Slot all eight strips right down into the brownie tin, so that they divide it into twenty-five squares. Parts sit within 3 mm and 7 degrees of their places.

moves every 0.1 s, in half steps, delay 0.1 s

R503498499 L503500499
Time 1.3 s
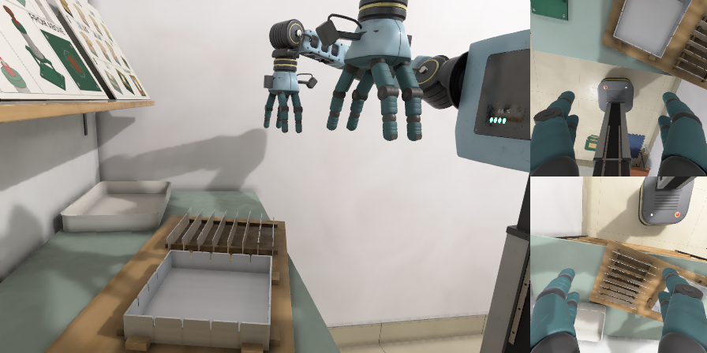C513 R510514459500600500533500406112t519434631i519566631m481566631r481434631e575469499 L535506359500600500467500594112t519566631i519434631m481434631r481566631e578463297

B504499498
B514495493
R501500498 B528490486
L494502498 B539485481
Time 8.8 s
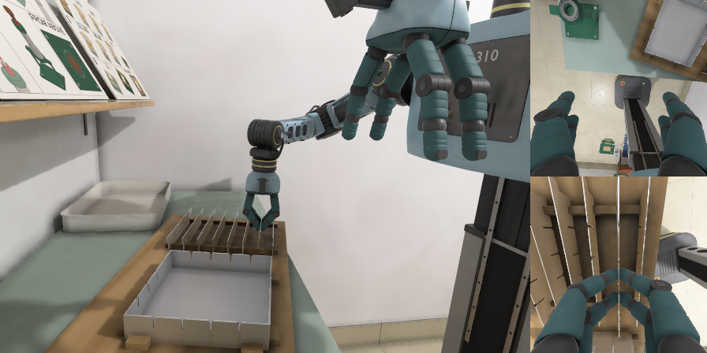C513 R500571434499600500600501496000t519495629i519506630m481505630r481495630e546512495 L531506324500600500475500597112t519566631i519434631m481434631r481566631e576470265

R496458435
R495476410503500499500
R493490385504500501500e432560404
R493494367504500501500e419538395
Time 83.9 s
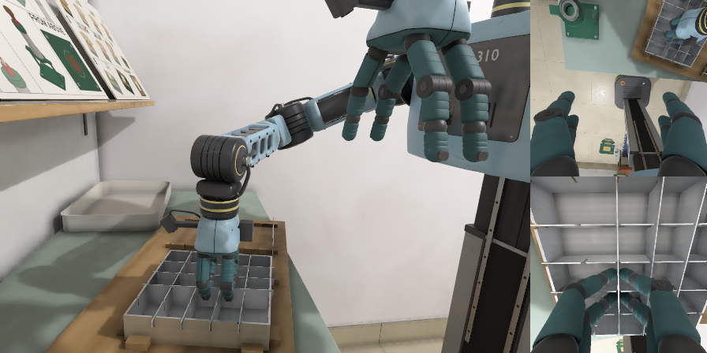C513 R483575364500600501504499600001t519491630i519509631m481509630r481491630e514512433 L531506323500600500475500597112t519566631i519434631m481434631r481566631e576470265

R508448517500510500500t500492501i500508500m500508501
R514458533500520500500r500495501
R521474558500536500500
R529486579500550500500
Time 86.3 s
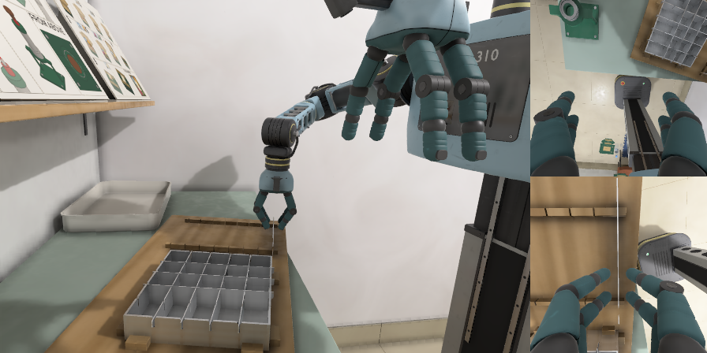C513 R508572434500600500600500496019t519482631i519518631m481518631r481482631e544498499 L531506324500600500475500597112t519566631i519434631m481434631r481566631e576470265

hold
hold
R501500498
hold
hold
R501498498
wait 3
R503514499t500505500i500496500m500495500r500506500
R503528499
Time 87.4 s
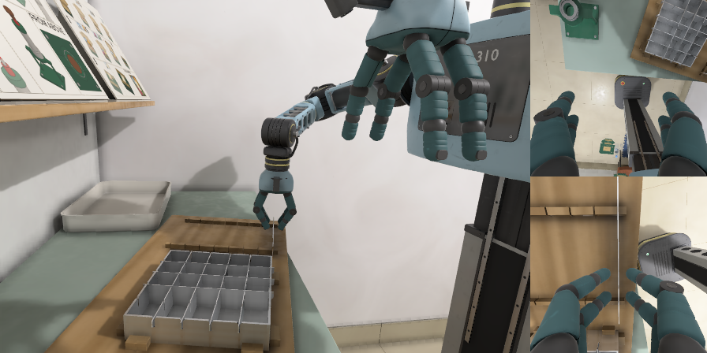C513 R508572434500600500600500496019t519482631i519517631m481518631r481482631e544498499 L531506324500600500475500597112t519566631i519434631m481434631r481566631e576470265

R503534499t500506500i500496500m500495500r500506500
R503528499t500506500i500496500m500495500r500506500
R502518501t500506500i500496500m500495500r500506500
Rt500506500i500496500m500495500r500506500
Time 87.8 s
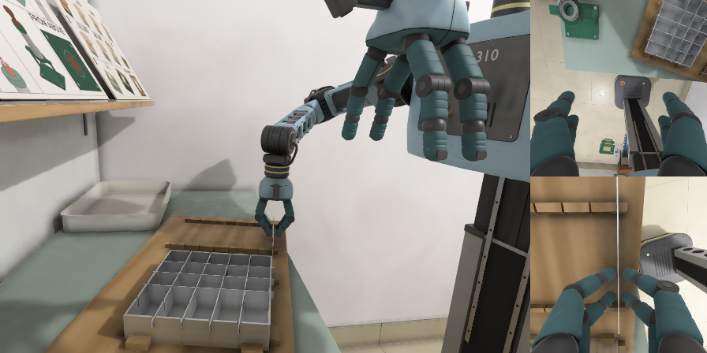C513 R508576434500600500600500496008t519489631i519513631m481512631r481489631e544500498 L531506324500600500475500597112t519566631i519434631m481434631r481566631e576470265

Rt500505500i500496500m500495500r500505500
Ri500496500m500495500
Rt500501499i500496500m500500499r500501499
Rt500505498i500495498m500493497r500507497
Rt500514493i500483491m500480489r500520489
R501498498t500521488i500472482m500470481r500530480
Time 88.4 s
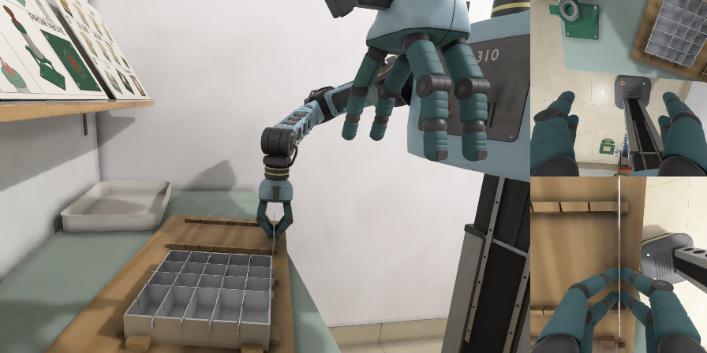C513 R508577434500600500600500496000t519495631i519508631m481508631r481494631e544500498 L531506324500600500475500597112t519566631i519434631m481434631r481566631e576470265

R501488498t500522486i500469479m500467477r500532477
R503472499
R503450499
R502432497
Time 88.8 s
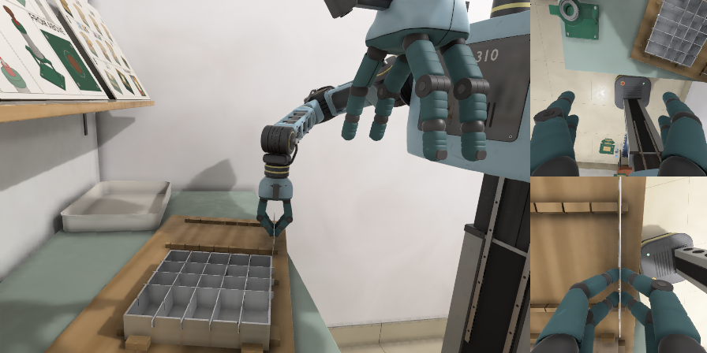C513 R508575434500600500600500496000t519496630i519507630m481507631r481496631e544500498 L531506324500600500475500597112t519566631i519434631m481434631r481566631e576470265

R497428483500492500500
R490436464502480501500
R481456434502464501500
R474476410502450501500
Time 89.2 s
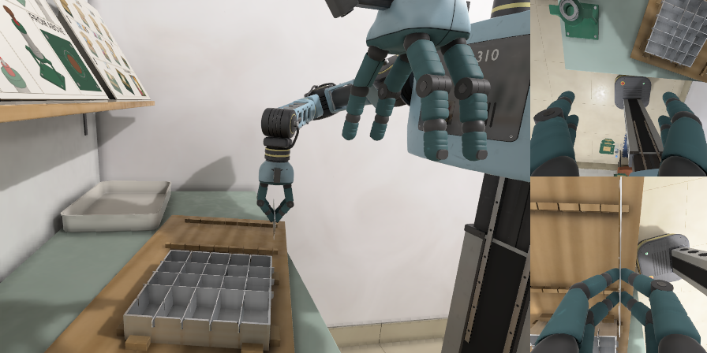C513 R507565431500600500600500502000t519496630i519507630m481507631r481496631e543498498 L531506324500600500475500597112t519566631i519434631m481434631r481566631e576470265

R468490387503436502500
R462496371502428504500
R460496362502422504500
R459498360502420504500
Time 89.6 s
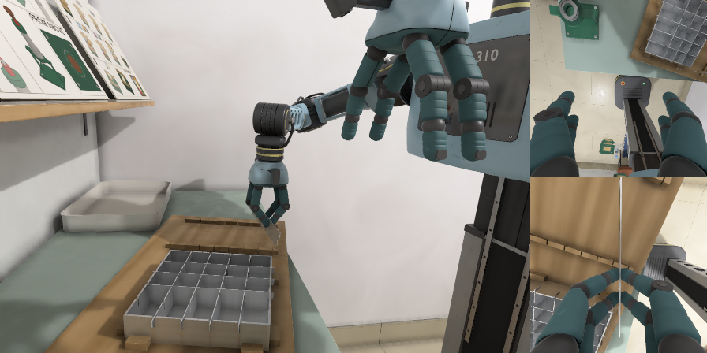C513 R501563414499600501594501534000t519496630i519507630m481507631r481496631e532507487 L531506324500600500475500597112t519566631i519434631m481434631r481566631e576470265

R459496357502420504500
R459498357502420504500
R459498357502420504500
R459498357501418506500
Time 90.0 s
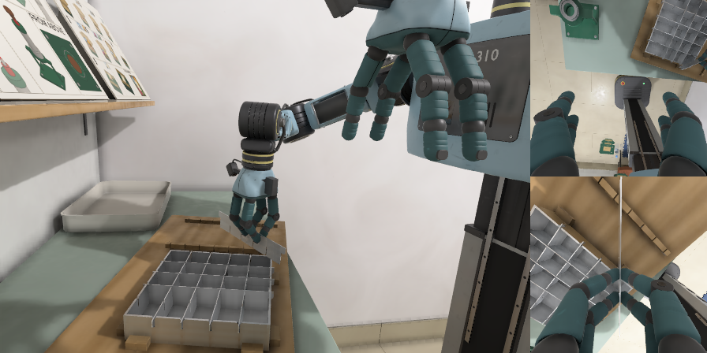C513 R494563392497600502572500570000t519496630i519507630m481507631r481496631e520513467 L531506324500600500475500597112t519566631i519434631m481434631r481566631e576470265

R459496357501418506500t500520488i500469478
R459496360501420506500
R461498368499426504500
R464498382499432504500
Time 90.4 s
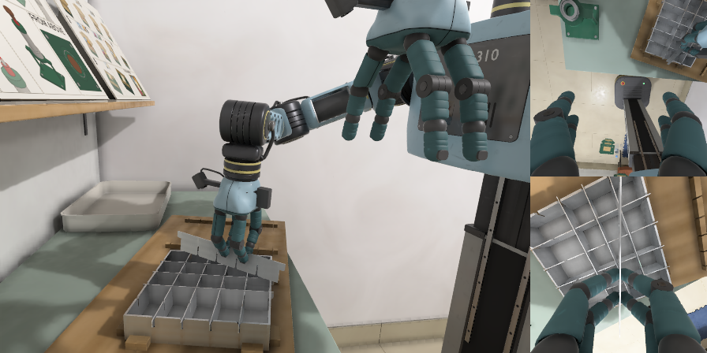C513 R488563370495600502536500593000t519496630i519507630m481507631r481496631e513511445 L531506323500600500475500597112t519566631i519434631m481434631r481566631e576470265

R471500406499446504500
R477502429499458504500
R487506458498474503500
R493508478
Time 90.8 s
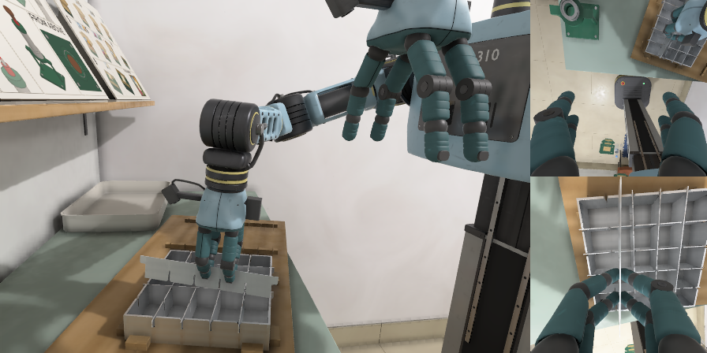C513 R483563355494600501508499600000t519496630i519507630m481507631r481496631e513508428 L531506323500600500475500597112t519566631i519434631m481434631r481566631e576470265

R497508493
hold
R501502503
hold
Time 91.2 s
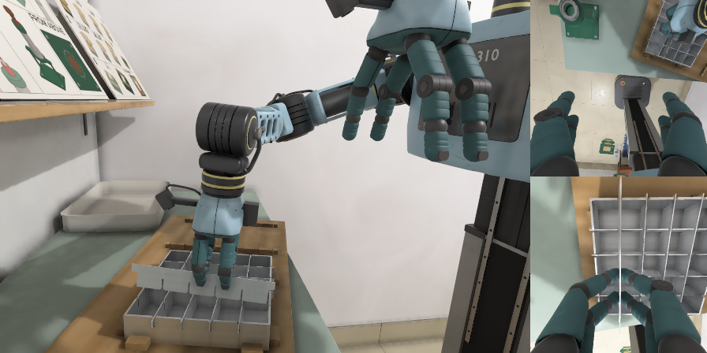C513 R482564354493600500504500600000t519496630i519507630m481507631r481496631e513507426 L531506323500600500475500597112t519566631i519434631m481434631r481566631e576470265

hold
hold
hold
R502498504
R501498506
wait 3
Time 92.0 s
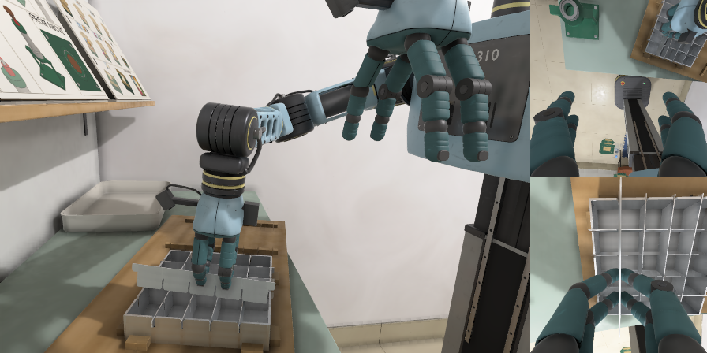C513 R482564354493600500504500600000t519496630i519507630m481507631r481496631e513508426 L531506323500600500475500597112t519566631i519434631m481434631r481566631e576470265

hold
R502502501503500499500
R502506501506498499500
R502510501
R502512501
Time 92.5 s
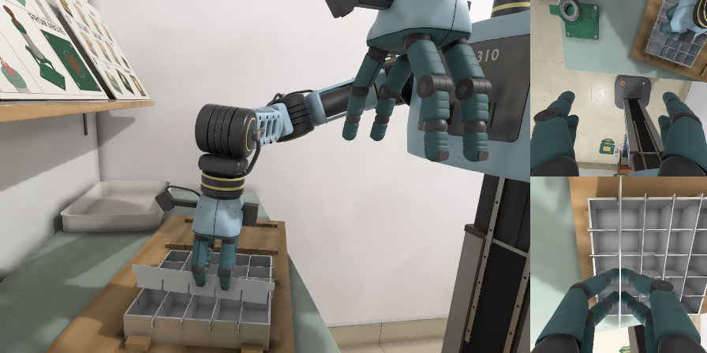C513 R482565354493600501504499600000t519496630i519507630m481507631r481496631e513507425 L531506323500600500475500597112t519566631i519434631m481434631r481566631e576470265

R502514501
R502514501
R503516502
R502516504
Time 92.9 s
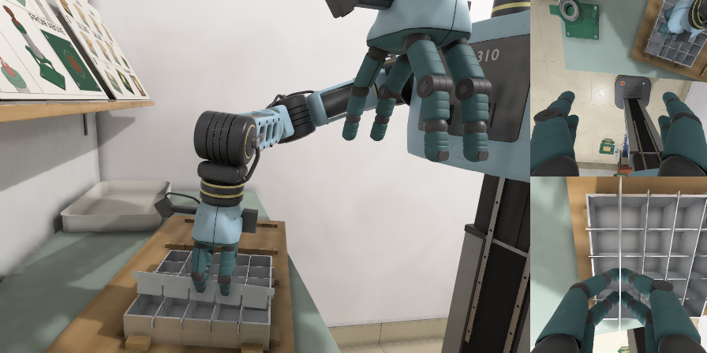C513 R482567354493600502503498600000t519496630i519507630m481507631r481496631e514508424 L531506323500600500475500597112t519566631i519434631m481434631r481566631e576470265

R501516503
R501514503500500500500t500519489i500469477m500467476r500531478
R503512502
R506510502
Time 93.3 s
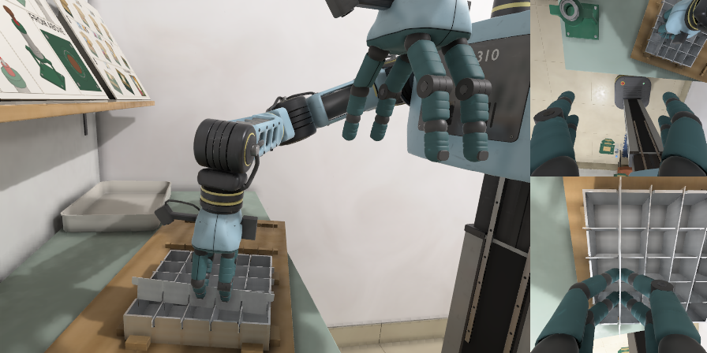C513 R482570354494600502503498600000t519496630i519507630m481507631r481496631e514509424 L531506323500600500475500597112t519566631i519434631m481434631r481566631e576470265

R506508502
R506508502
R505508503499500497500
R503510502500500493500
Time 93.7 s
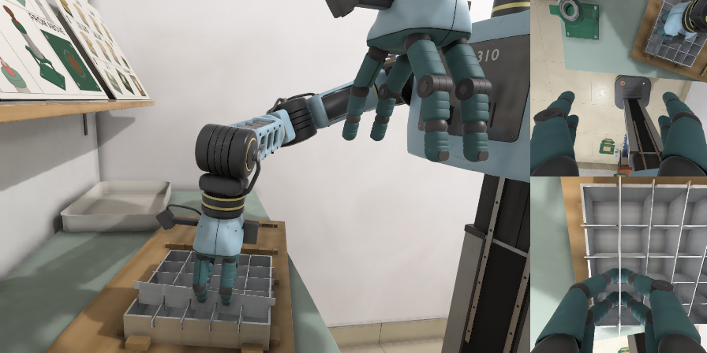C513 R483571354494600502503498600000t519496630i519507630m481507631r481496631e514510424 L531506323500600500475500597112t519566631i519434631m481434631r481566631e576470265

R501510503499500490500
R499512502499500490500
R499512502498500492500
R499514502499500494500
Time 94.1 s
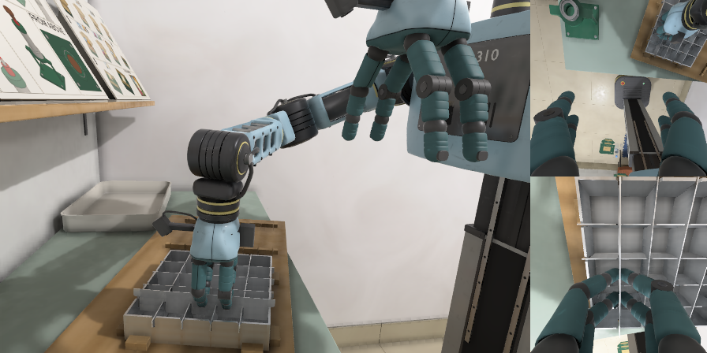C513 R483573354499600502503498600000t519496630i519507630m481507631r481496631e515510423 L531506323500600500475500597112t519566631i519434631m481434631r481566631e576470265

R498514503
R499512502
R499512502
R501512503
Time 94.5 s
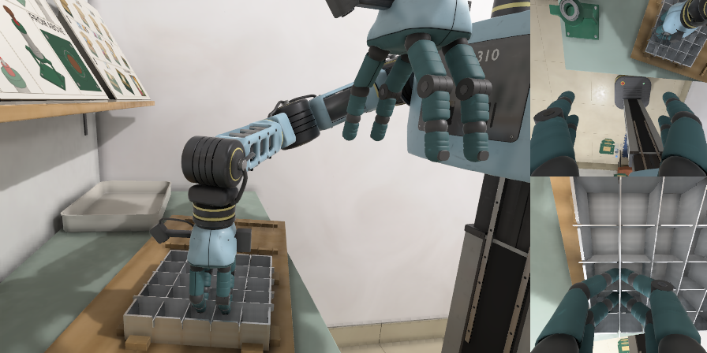C513 R482575354501600502503498600000t519496630i519507630m481507631r481496631e515511421 L531506323500600500475500597112t519566631i519434631m481434631r481566631e576470265

hold
hold
R502504504
hold
hold
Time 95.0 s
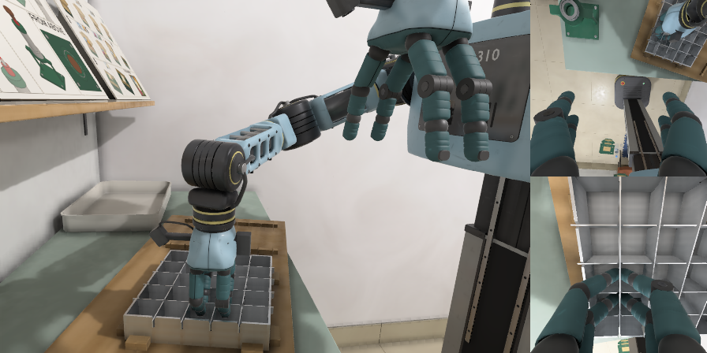C513 R482576354500600502503498600000t519496630i519507630m481507631r481496631e516511421 L531506323500600500475500597112t519566631i519434631m481434631r481566631e576470265

R502502504t500511495i500481489m500480489r500518490
R502498504t500501499i500498499m500498499r500502499
R502492504t500498500i500502500m500502500r500498500
R501484503t500496500i500504500m500504500r500496500
R502466501t500490500i500509500m500509500r500490500
R502448504t500478500i500522500m500521500r500477499
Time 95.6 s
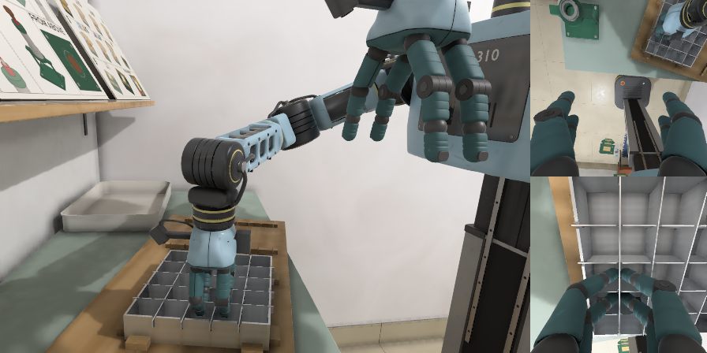C513 R482575354500600502503498600002t519492631i519510630m481510631r481492631e515511421 L531506323500600500475500597112t519566631i519434631m481434631r481566631e576470265

R504436519i500517501m500518500r500480500
R503434538i500511500
R502434562
R503436579r500498500
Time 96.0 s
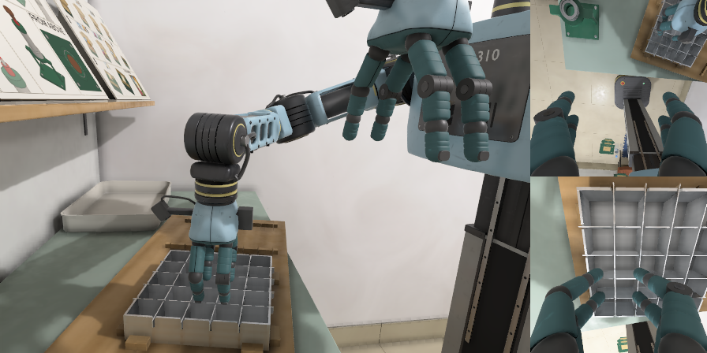C513 R482566357500600502503498600040t519472631i519528631m481528631r481472631e513508425 L531506323500600500475500597112t519566631i519434631m481434631r481566631e576470265

R505436590501500498500i500501500
R505436593
R506444584
R505456568
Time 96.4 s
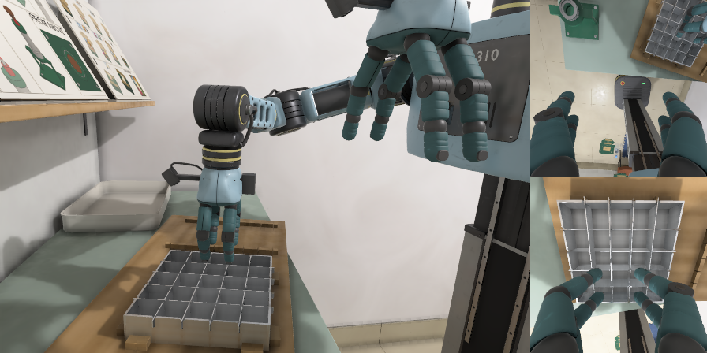C513 R483557370500600502503498600041t519471631i519529631m481529631r481471631e511506438 L531506324500600500475500597112t519566631i519434631m481434631r481566631e576470265

R504472544
hold
hold
R502496504
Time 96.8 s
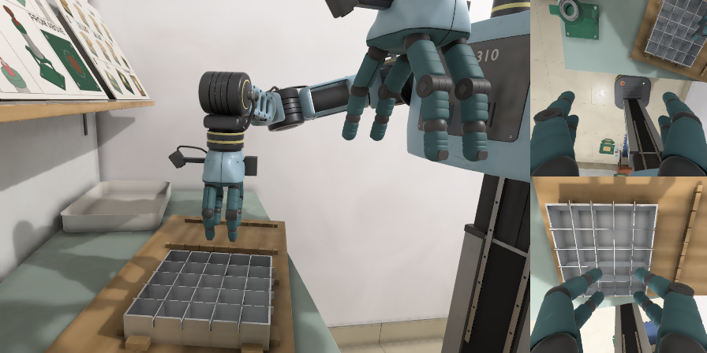C513 R483552376500600502503498600041t519471631i519529631m481529631r481471631e511504446 L531506324500600500475500597112t519566631i519434631m481434631r481566631e576470265

hold
hold
hold
hold
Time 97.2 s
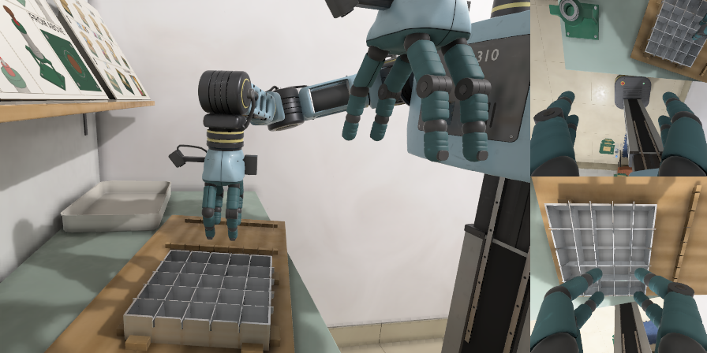C513 R483552377501600502503498600041t519471631i519529631m481529631r481471631e511504447 L531506323500600500475500597112t519566631i519434631m481434631r481566631e576470265

R502500501
hold
hold
hold
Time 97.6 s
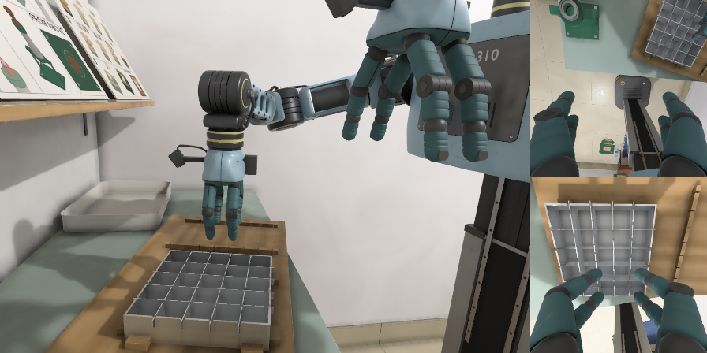C513 R483552377501600502503498600041t519471631i519529631m481529631r481471631e511504447 L531506324500600500475500597112t519566631i519434631m481434631r481566631e576470265

done
